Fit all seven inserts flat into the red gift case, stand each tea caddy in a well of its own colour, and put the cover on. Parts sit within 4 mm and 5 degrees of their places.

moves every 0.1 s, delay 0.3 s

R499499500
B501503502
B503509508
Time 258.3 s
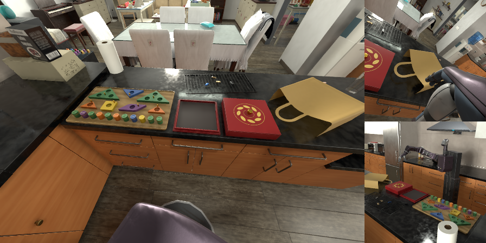C551 R627561308500600500551500586080t513490603i518589604m503590605r489590602l476588586e609530222 E531551

B507519517
B510529526
B514539534
B516547542
R498500501 B518554548
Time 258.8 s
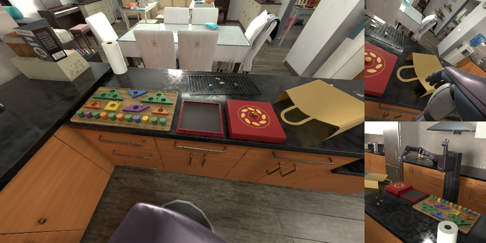C551 R627561309500600500551500586080t513490603i518589604m503590605r489590602l476588586e608530223 E531551

B519559553
B520564557
B521567559
B522570561
B522569560
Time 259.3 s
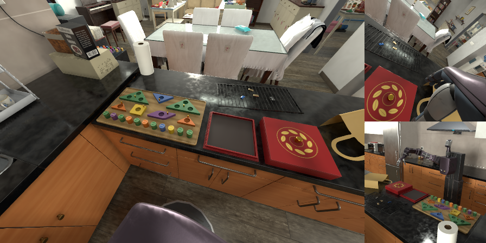C551 R627561308500600500551500586080t513490603i518589604m503590605r489590602l476588586e609530222 E531551

B521567559
B520564557
B519560553
B518554548
B516546541
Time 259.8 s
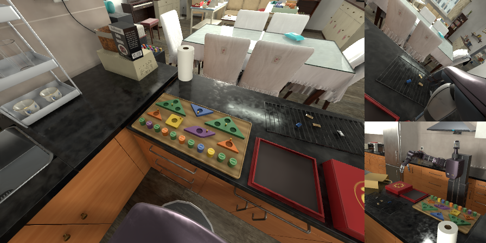C551 R627561308500600500551500586080t513490603i518589604m503590605r489590602l476588586e609530221 E531551

B513538534
B510529526
B506519517
hold
hold
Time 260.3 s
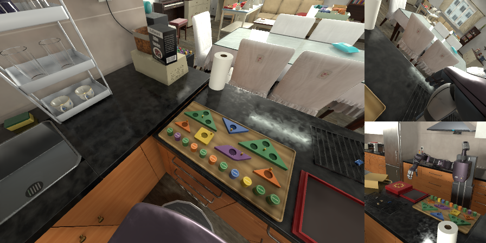C551 R628561308500600500551500586080t513490603i518589604m503590605r489590602l476588586e610530221 E531551

hold
hold
hold
hold
hold
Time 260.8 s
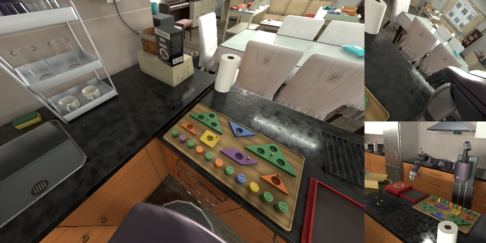C551 R628561308500600500551500586080t513490603i518589604m503590605r489590602l476588586e609530222 E531551

hold
hold
E487501
E460504
E425508
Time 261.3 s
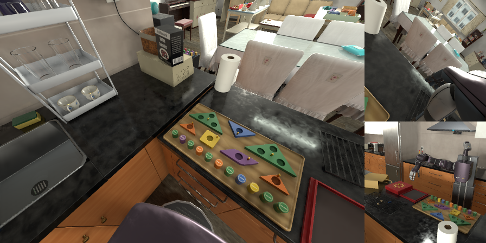C551 R627561308500600500551500586080t513490603i518589604m503590605r489590602l476588586e609530222 E531551

E392511
E370513
E365513
E377512
E405509
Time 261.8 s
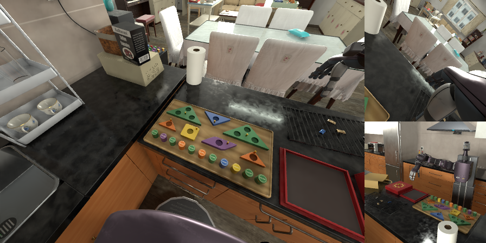C553 R591560351500600500516500599080t513490603i518589604m503590605r489590602l476588586e606529264 E509553

E441506
hold
hold
hold
hold
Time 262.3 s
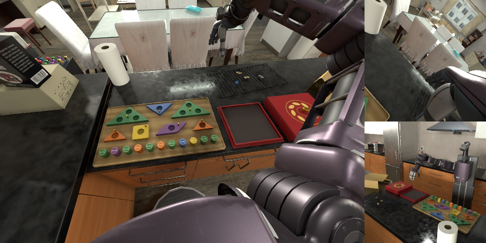C556 R528559380500600500469500595080t513490603i518589604m503590605r489590602l476588586e580528310 E482556

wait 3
Rr500498500
Ri501500500m501500500r500479500l501492504
Ri502500500r501454487l503466504
Rm502500500r502451465l506448486
Rr502468455l505457464
Rr501490470l503480464
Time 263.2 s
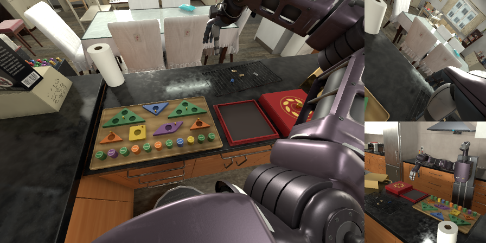C556 R526559381500600500468500595080t513490603i519589604m504590605r490565601l477575591e579528311 E481556

Rr500499487
Rr500500496
R497500499t500506501i500492501m500493500l500501496
R492504498t500512501i500485501m500488500
R484509496500501500500t500514501i500487501m500488500
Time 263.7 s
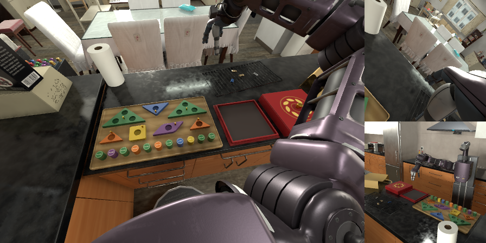C556 R526559381500600500468500595080t513489603i520589604m505590605r491534557l482532553e579528311 E481556

R473517494500502500500t500512500i500489500m500488500
R463523493500502500500t500512500i500490500m500488500
R453530492500503500500t500507500i500495500m500490500
R447534492500503500500t500506500i500496500m500495500e470502518
R444538491500504500500t500505500i500497500e465503519
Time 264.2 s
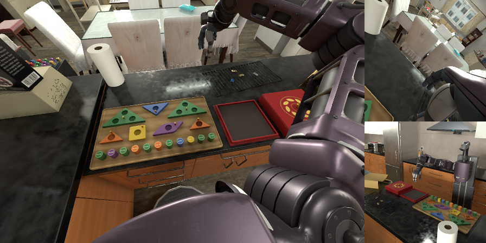C556 R515566379500600500470500595047t513509605i520568606m505570605r492534556l482533550e576529314 E481556

R444540490501503500500t501517497i500491498m500493498r500500498l500500498e460506520
R445541490501503500500t500506499i500496499m500495499r500500499l500500499e458511519
R445542490500503500500t500497500i500502500m500500501e454514518
R444543491500504500500m500503501r500500501l501500501e450518516
R444544490501504500500e448521513
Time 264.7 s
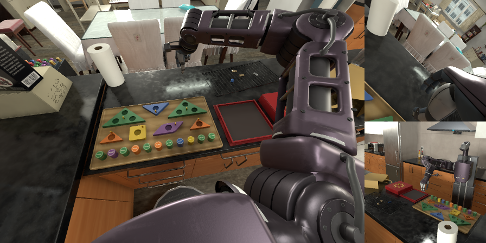C556 R489585375500600500475500597028t513521603i520561604m505562604r492534555l482533549e559531323 E481556

R447543491501503501500e450523509
R453540491501503501500
R461533493
R470526494501502500500
R479517496
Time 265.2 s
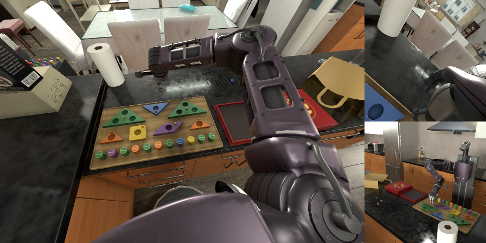C556 R467604371500600500480500598038t513514604i520565605m505565605r492534555l482533550e534541328 E481556

R487510497
R494504498
R498501498500500500500
hold
hold
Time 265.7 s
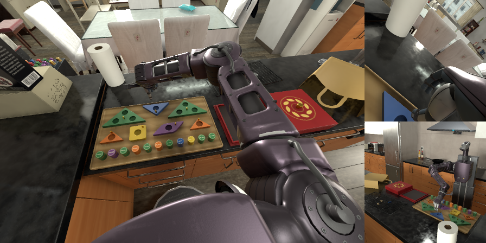C556 R457612370500600500482500598038t513514604i520565605m505565605r492534555l482533550e524547328 E481556

hold
hold
R499499499
R499498499
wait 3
R504511497t500505500i500495500m500495500
R508522497
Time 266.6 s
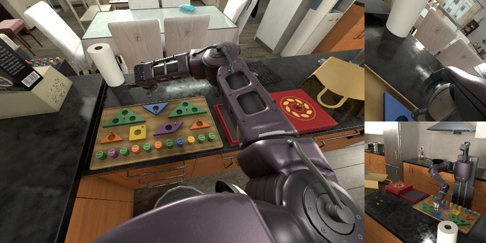C556 R457612370500600500482500598038t513514604i520565605m505565605r492534555l482533550e524547328 E481556

R509527496t500505500i500495500m500495500
R506520497t499500500i501500500m500499500e504508500
R503511497t500510498i500495499m500495498r500500499l500500499
Rt500502500i500498500m500499500r501500500l500499500
Rt501510498i499495499m500495499r500500499l500500499
Rt500497501i500501501m500502501r500500501l500500501
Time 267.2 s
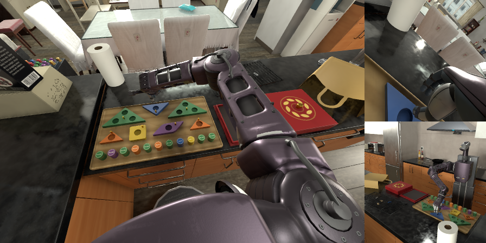C556 R460621369500600500482500598028t513519604i520560605m505560605r492534555l482533550e526552328 E481556

Rm500501501
R500503499
R500510500
R500517499
R500519499
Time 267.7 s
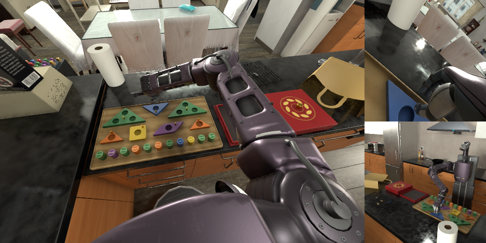C556 R461621369500600500482500598023t513522604i520558606m505558605r492534556l482533550e526552328 E481556

R500518499l500500499
R499513499
R499508498
hold
hold
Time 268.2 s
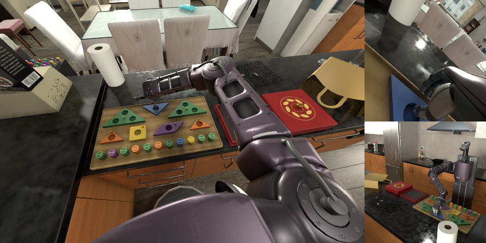C556 R461629369500600500482500598025t513521604i520559606m505558605r492534556l482533550e525558328 E481556

hold
R499501499t500505500i500494500m500494500
hold
R499501499t500505500i500493500m500494500
R500500499t500504500i500493500m500494500
Rt500504500i500493500m500494500
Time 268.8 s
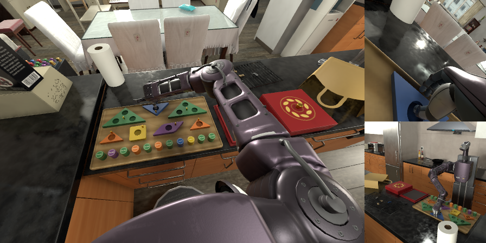C556 R461631369500600500482500598017t513524604i520554606m505554606r492534556l482533550e524559328 E481556

Rt500501500i500497499m500499499
Rt500506498i499497498m500498498r500500499
Rt501511496i499496497m499496497r500500497l500500498
R499496499t501513496i499494498m499495498l501500498
R499491499
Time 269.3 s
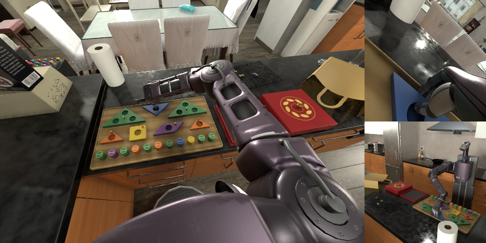C556 R461631369500600500482500598012t513525605i520549606m506550606r492534556l482533550e525559328 E481556

R499482499m500495498r500500498l501501498
R500476499r500500498e503484502
R500473499r500500498l500500498e504479502
R501474498r500500498l500500498e505481501
R508479498500499500500
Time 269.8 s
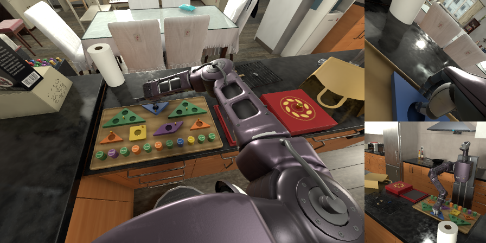C556 R461627369500600500482500598010t512527604i520550606m505550605r492534552l483534547e526555328 E481556

R518484498500497500500r500500498l500500498
R536491498500494500500
R550494498500492500500
R565496496500490500500r500501499l500501499e567492493
R572495495500489500500e572490486
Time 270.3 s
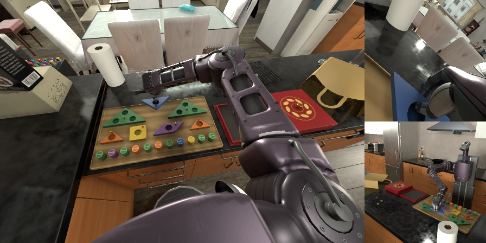C556 R465617369500600500480500598010t512527604i520550606m505550605r492534549l482534544e534548329 E481556

R577496492499488500500e578492477
R578496491499487500500i498493498r499501499l500501499e575495470
R577498488499487499500e571497463
R577498487500487499500e568503456
R575499484500488500500e562509451
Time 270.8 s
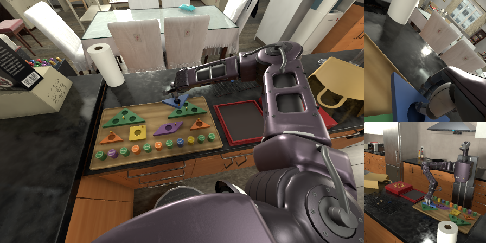C556 R497616367499600500463499593010t512527604i520549606m505550605r492535548l482535543e568545321 E481556

R575499482500488500500e558515445
R573499479499488500500
R573500477499487499500
R573501474500487499500
R572502472500487499500
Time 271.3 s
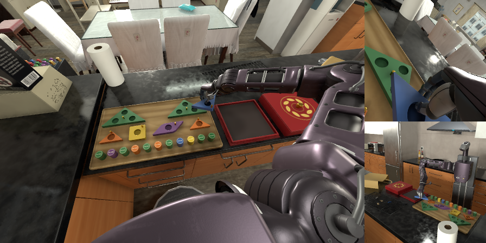C556 R536615360499600500444499583010t512527604i519549606m505550605r491535547l482535542e597549298 E481556

R572503469500488500500
R569503469499488500500
R566503468499488499500
R561504470499488499500
R550508474499490499500e502513477
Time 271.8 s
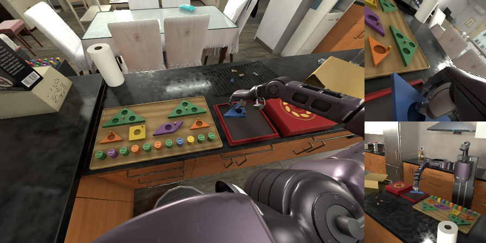C556 R567616348499600501430499571010t512527604i519549606m505550605r491535547l482535542e609556271 E481556

R539511480499492500500e500512486
R526510487499495499500e500506494
R516507492500497499500
R507503496
hold
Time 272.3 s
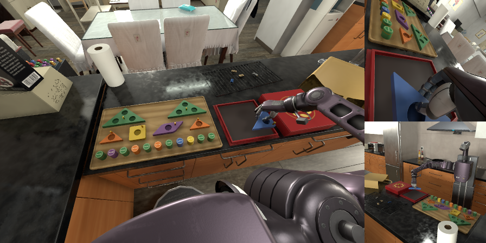C556 R593620335499600500419499558010t512527604i519549606m505550605r491535547l482535542e611562260 E481556

hold
R499500500
R499500500499500500500
hold
hold
R498503501500499501500
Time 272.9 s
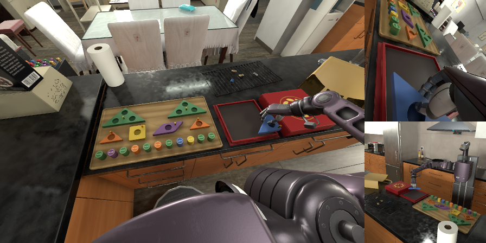C556 R596621334500600500418500557010t512527604i519549606m505550605r491535547l482535542e611561259 E481556

R498506502499499502500
R498510502
R499511501
R499513499
R499514499
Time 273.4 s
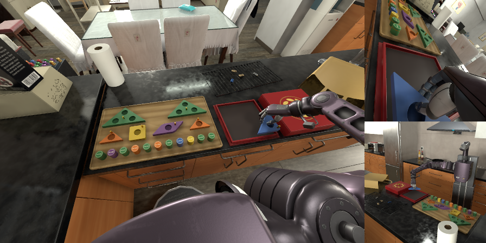C556 R595623335498600499418499557010t512527604i519549606m505550605r491535547l482535542e611561261 E481556

R499513499
R500510499
R500505499
R500503499
R500501499
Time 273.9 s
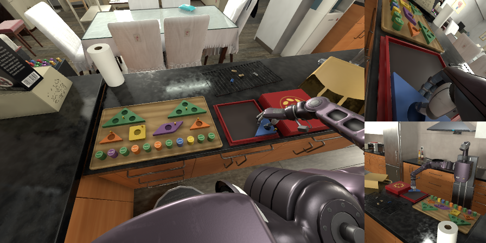C556 R596630334498600499418499557010t512527604i519549606m505550605r491535547l482535542e610562263 E481556

hold
Rt502512496m500496499r500501499
hold
hold
hold
